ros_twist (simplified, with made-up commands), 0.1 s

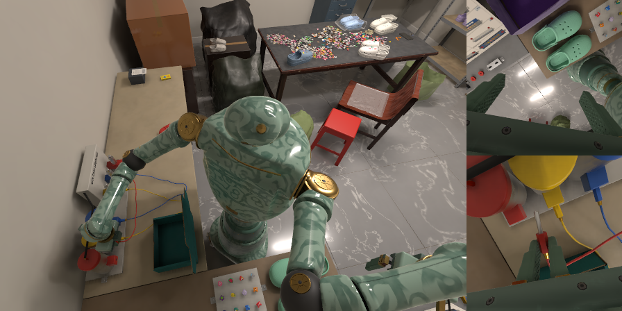R 507 -353 975, 6 -11 -99, -82 -58 2, 13. L 149 502 1306, 0 0 -100, 0 -100 0, 110. Base. Camera 421 176 1943, -48 -30 -82, -55 84 1

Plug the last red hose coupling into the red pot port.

right_twist: {linear: {x: 0.049, y: 0.138, z: -0.189}, angular: {x: 0.00, y: 0.01, z: 0.45}}
right_gripper: {position: 0.000}
left_twist: {linear: {x: 0.000, y: 0.000, z: 0.000}, angular: {x: 0.00, y: 0.00, z: 0.00}}
left_gripper: {position: 0.110}
cmd_vel: {linear: {x: 0.000, y: 0.000}, angular: {z: 0.00}}
